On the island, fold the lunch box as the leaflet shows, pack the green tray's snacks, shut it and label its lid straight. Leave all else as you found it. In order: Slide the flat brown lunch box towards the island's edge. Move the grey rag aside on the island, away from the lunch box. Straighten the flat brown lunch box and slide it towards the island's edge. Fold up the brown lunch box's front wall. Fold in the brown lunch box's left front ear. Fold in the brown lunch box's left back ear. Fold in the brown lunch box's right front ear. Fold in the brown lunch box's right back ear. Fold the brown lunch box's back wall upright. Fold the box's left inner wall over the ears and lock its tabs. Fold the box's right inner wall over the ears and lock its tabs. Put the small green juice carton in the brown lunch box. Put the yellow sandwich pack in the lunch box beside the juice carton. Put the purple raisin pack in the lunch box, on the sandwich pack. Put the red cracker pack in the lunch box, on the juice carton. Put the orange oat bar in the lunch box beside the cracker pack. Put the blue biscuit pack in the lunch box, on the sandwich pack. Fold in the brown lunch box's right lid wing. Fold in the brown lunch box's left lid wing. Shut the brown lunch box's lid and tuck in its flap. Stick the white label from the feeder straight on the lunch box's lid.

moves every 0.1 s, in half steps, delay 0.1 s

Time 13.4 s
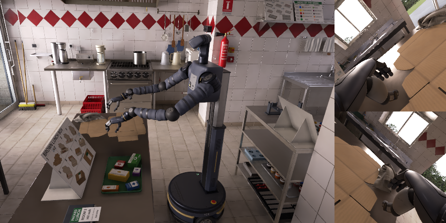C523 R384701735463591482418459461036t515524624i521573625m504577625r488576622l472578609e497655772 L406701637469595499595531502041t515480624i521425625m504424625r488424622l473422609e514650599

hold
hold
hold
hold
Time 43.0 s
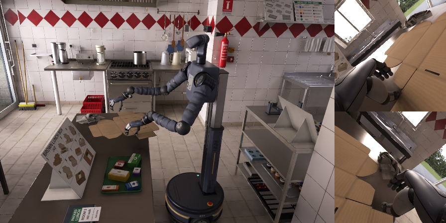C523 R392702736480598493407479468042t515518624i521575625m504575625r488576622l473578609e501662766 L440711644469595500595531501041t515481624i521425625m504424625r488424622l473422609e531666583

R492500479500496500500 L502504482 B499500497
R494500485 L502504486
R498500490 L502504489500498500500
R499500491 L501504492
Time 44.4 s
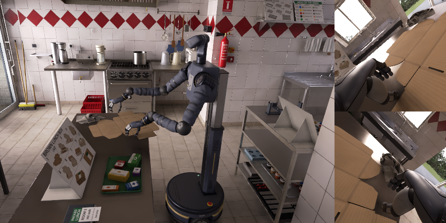C523 R391706733481598493408479466042t515518624i521575625m504575625r488576622l473578609e499662763 L440711643470595500595530503042t512482624i521425625m504424625r488424622l473422609e532666583

R495536506 L494506516
R498528504 L494508516t504503500
R503520500 L496508515t505503501
R509514499 Lt506502501
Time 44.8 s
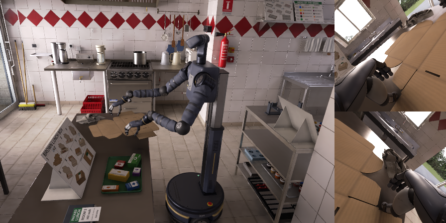C523 R391712734481598493408479466042t515518624i521575625m504575625r488576622l473578609e499663762 L439711646470595499595530503043t511482624i521425625m504424625r488424622l473422609e530667585

R515506497
R525506494 L502508496t506503501
R532506490t500498501 L504508488t506503501
R538506488 L503508476
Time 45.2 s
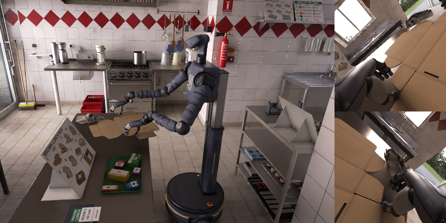C523 R395712733480598493408479466039t514521624i521575625m504575625r488576622l473578609e503665764 L440711645470595500595530503041t516481624i521425625m504424625r488424622l473422609e531667584

R544506486 L501508467t503504500
R551506486t502495501 L498508462
R553506485 L495508462t497504500
R556506485t502494500 L495508462t495504500
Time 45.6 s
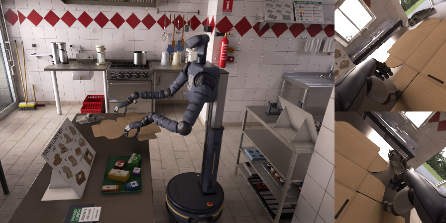C523 R404712731480598493408479466039t514521624i521575625m504575625r488576622l473578609e510669767 L440711639470595500595530503041t521481624i521425625m504424625r488424622l473422609e533666581

R557506484t503494500 L494508463t494504501
R557506484 L493506466t493504501e504486478
R555506484t503495501 L493506466t493504501
R552506483 L494508467
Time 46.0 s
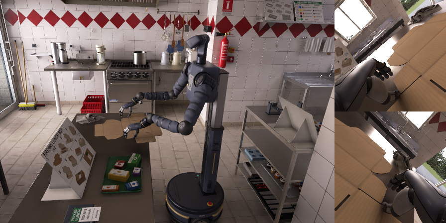C523 R417712727480598493408479466042t515518624i521575625m504575625r488576622l473578609e522674770 L438711632470595500595530503041t517481625i521425625m504424625r488424622l473422609e534663576

R547506484 L495508472t494504500
R541508486 L496508476
R535508488 L495508479t494504500
R521508492 L497508485t495504500
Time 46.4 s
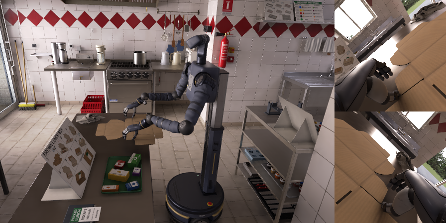C523 R426712725480598493408479466042t515519625i521575625m504575625r488576622l473578609e529676771 L438711628470595500595530503041t515481624i521425625m504424625r488424622l473422609e535661573

hold
hold
R499488498 L497494495t497505500
R498468497t501494500i500501500m500502500r500501500l500501500 L498478497t499502500
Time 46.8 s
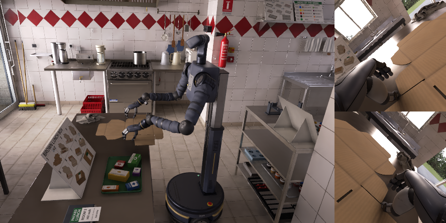C523 R427711724481598493408480466044t516516625i521575625m504575625r488576622l473578609e529676772 L438711627470595500595530503043t512483624i521425625m504424625r488424622l473422609e535661573

R494462492500494500500t500498500 L505466504501500504500t502500500
R496472488500486497500t499499499i500504500m500504500r500504500l500504500 L520466511500500507500r500501500l500501500
R499484484502480496500 L535470519498498511500t502494499i500502500m500501500
R498494480503476493500t499498500i500505500m500504500r500505500l500505500 L546472527499498516500t501497500m500502500l500501500
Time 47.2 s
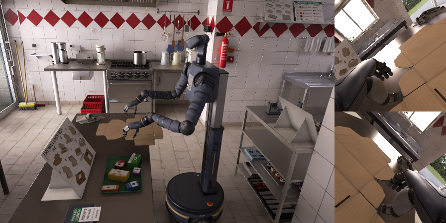C523 R426705722483598492411481458050t516514624i521579625m504579625r488579622l472581609e525673774 L441704629465594499594535504042t514482624i521425625m504425625r488425622l472423609e538661572

R498500477503472493500m500503500 L557476533498498518500t501494499i500502500m500501500e539516500
R497498475503472493500t499497500i500504500m500504500r500503500l500503500 L566480535498498521500t501500500m500501500r500501500l500501500e543518502
R497498475503474493500t500497500i500504500m500504500r500504500l500503500 L571480536498498521500t501497500i500502500
R498498477501474494500t500496500m500504500l500503500 L572482537499498520500t500501500i500501500m500501500r500502500l500501500
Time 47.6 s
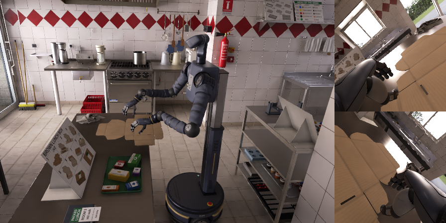C523 R426705716490599492421487441058t515511624i521584625m504583625r488584622l472586609e517669775 L454699636452588497587548504036t515478624i521427625m504426625r488426622l472424609e547665572

R498498477501472494500t500495500i500504500m500504500r500504500l500503500 L572484540499498520500t500497500i500501500l500501500
R498498477503472493500m500503500r500503500l500503499 L572490540498498521500t500501500m500502500l500501500
R499498474503474493500t500495500i500505500m500504500r500505500l500504499 L572496537498498521500t500497500i500501500m499500500l500501500e545524519
R499498474503474493500m500504500 L572500537498498521500t500501500m500501500r500501500l500501500e544522521
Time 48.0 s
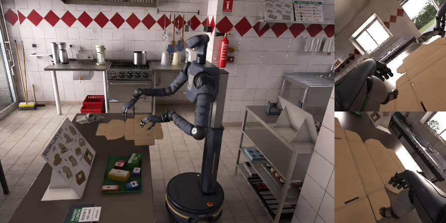C523 R426705711496600492434491425067t515506624i521588625m504588625r488588622l472589609e510666773 L469696644439579495579561505034t515477624i521428625m504428625r488427622l472425609e558671576

R497498475501474492500t500495500i500505500m500505500r500505500l500506498 L572504537498498521500t500497500i500501500l500501500e547522526
R497498475500472493500m500504500 L572508537499496520500t500501500m500502500r500501500l500502500e547522528
R497500475501472494500t500495500i500505500m500505500r500505500l500505498 L572516537499496520500t500497500i500501500m500501500e543520531
R499500474503474493500t500496500m500504500 L571522538498498521500t500501500m500502500r500501500e541518530
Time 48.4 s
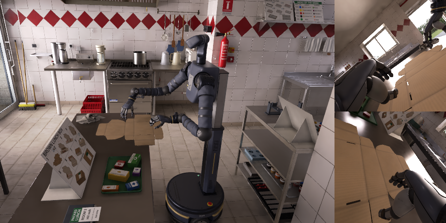C523 R425704706503600493450495413078t515500624i521594626m504594625r487594622l472595607e503663768 L485697652428569493568573506031t515476624i521430625m504429625r488428622l472427609e567675582

R497498475503474493500t500495500i500504500m500505500r500505500l500504498 L570530537498498521500t500497500i500501500m500501500e537518532
R499498474503474493500t500496500i500504500m500504500r500504500 L566538535498498521500t500501500r500501500l500501500e531518534
R499498474503474493500t500496500i500504500m500504500r500505500l500504498 L560544534499498520500t500497500i500501500e525516539
R497498475503472493500t500496500i500504500m500504500r500504500 L555546530498498518500t500502500i500499500m500499500r500501500e519516541
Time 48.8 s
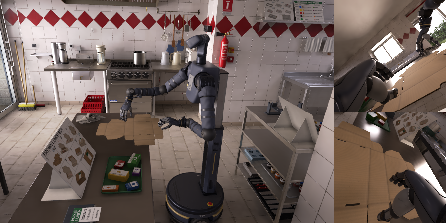C523 R425704700509599496468499405090t515494624i521600626m504599625r487600622l473598606e496660761 L498704660418556491556583506029t515475624i521431625m504430625r488429621l472428609e574679589

R498500477503472493500t500496499i500504499m500505500r500504500l499505497 L548546527498498518500t500497500i500501500m500501500
R497500475503474493500t500497499i500503499r500504500 L539548524499498516500t500501500
R499498474501474494500t500497499i500503499m500504500r500504500l500504498 L525544519499500513500i500501500
R500498476502474496500 L512536514499500508500
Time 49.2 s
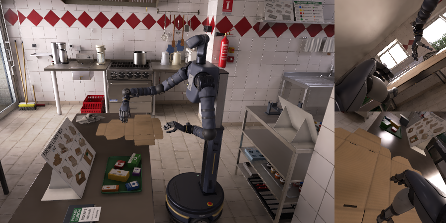C523 R425704695514599500488502401096t515490624i521602626m504604625r487606622l472601604e489655752 L507713665412546489545589506028t515474624i521431625m504431625r488430621l472428609e576683598

R500498486502484496500 L505522507
L502508503500500500500
R500500500 L501500502500500500500
hold
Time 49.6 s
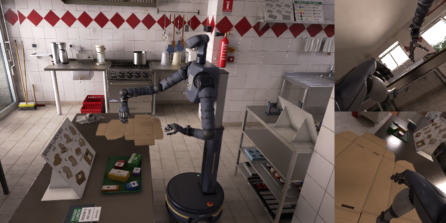C523 R425704693516599502496503400096t515488623i521606624m504606625r487607622l472604602e486653749 L507716666411544489543590505029t515475624i521431625m504431625r488430621l472428609e576683601

hold
hold
L479500495t500499500r500503500l500503500
L463500492t500491498i500504499m500502499r500505500l500506500
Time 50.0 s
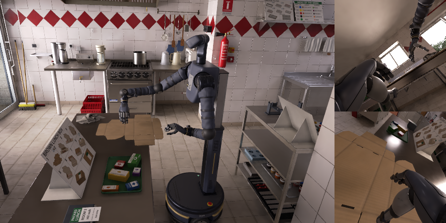C523 R425704693516599502495503400096t515488623i521606624m504606625r487607622l472604602e486653749 L506716666411544489544590505029t515475624i521431625m504431625r488431621l472429609e576683600

L457500491t500497500i500504500m500504500l500505500
L463500492t500498501r500505500l500505500
L468500496t500500501i500502501m500503501
L473500497t500497501i500504501m500504501r500505500l500504500
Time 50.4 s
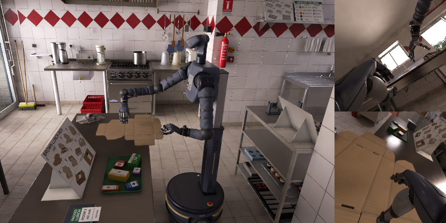C523 R425704693516599502495503400096t515488623i521606624m504606625r487607622l472604602e486653749 L498716664411544489544590505021t515471624i521435625m504435625r488437622l472435609e572684600

L482500498t500496500i500504500m500504500
L489500498t500496500i500505500m500505500
Lt500493498i500505499m500503499
Lt500498500i500502500m500502500
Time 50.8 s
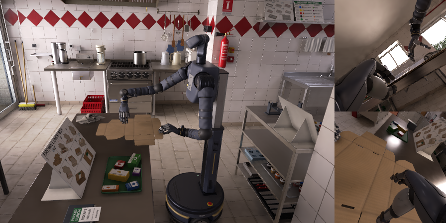C523 R425704693516599502495503400096t515488623i521606624m504606625r487607622l472604602e486653749 L495716664411544489544590505010t515465624i521441625m504440625r488440621l472438609e570684600

Lt500495499i500503499r500502500l500503500
Lt500500501i500501500m500503500
Lt500495498i500504499m500502499
Lt501488496i500507498m500503499r500505500l501505500
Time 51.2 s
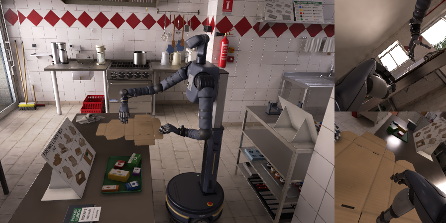C523 R425704693516599502495503400096t515488623i521606624m504606625r487607622l472604602e486653749 L495716664411544489544590505005t515463624i521443625m504443625r488442621l472441609e570684600

Lt502482493i500510496m500504498r500506500l501505500
Lt503476489i499515494m500507497
Lt503476489i499515494r500504498
Lt503476488r500505498
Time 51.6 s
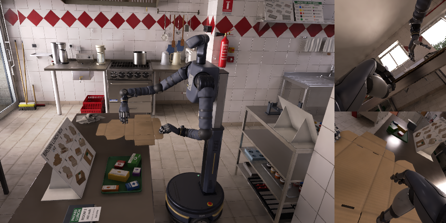C523 R425704693516599502495503400096t515488623i521606624m504606625r487607622l472604602e486653749 L495716664411544489543590505000t516459623i521445625m504444624r488446622l473446609e570684600

Li499515493m501507497l500501500
hold
Lr501505498
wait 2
R499522498
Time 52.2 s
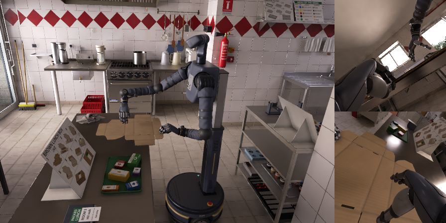C523 R425704693516599502495503400096t515488623i521606624m504606625r487607622l472604602e486653749 L495716663410543489543590505000t516459623i523445625m505444624r487446622l473447609e570684600

R499542496
R499542496
R499530498
R500524500
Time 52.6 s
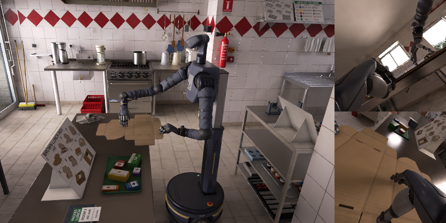C523 R425712692516599502495503400096t515488623i521606624m504606625r487607622l472604602e487654746 L495716663410543489543590505000t516459623i523445625m505444624r488446622l473447609e570684600

R501522502
R501522502
Rm499501501 Lt502476489i496516493r501506497
hold
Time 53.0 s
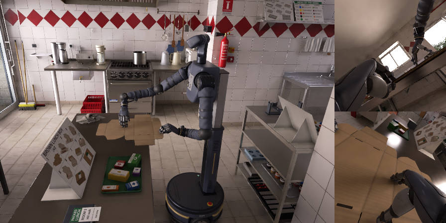C523 R425713692515599499495500400096t515488623i521606624m505605624r487607622l472604602e487654745 L495716664410543489543590505000t516459623i521445625m505444624r488446622l473447609e570684600

hold
Rm498502502 Li502515494
hold
Rm497502502
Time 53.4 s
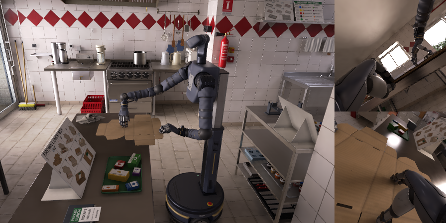C523 R425712692515599499495499400096t515488623i521606624m505605625r487607622l472604602e487654745 L495716664410543489543590505000t516459623i521445625m505444624r488446622l473447609e570684600

hold
L497502500t502475488i499516493m500507497
R501520502m497503501 L496502498i498517492
R498520501508502497500 L492502496500502497500t502474487
R496520501508504497500 L488502494
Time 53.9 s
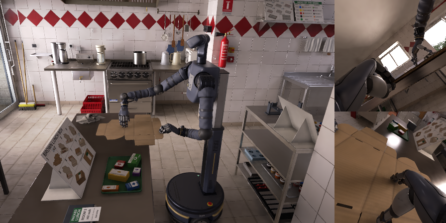C523 R425712693514599498495499400096t515488623i521606624m505606626r487607622l472604602e487654745 L495715664410543490543590504000t515459623i516446624m504445624r488446621l473447609e570683599

R494520502m496503500 L487504492502502499500
R496518501 L488504494
Rm496499501
Rm496498501
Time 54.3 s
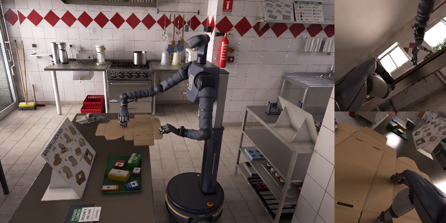C523 R424713692514599498494499400096t515488623i521606624m504610625r487607622l472604602e487654745 L494716663410543490542590504000t515459623i516446624m504445624r488447621l473447609e569683598

Rm496497501
Rm496496502 L494500499
Rm497495502 L494490499501498494500
L492474499501496492500
Rm497495502 L489452498502498489500
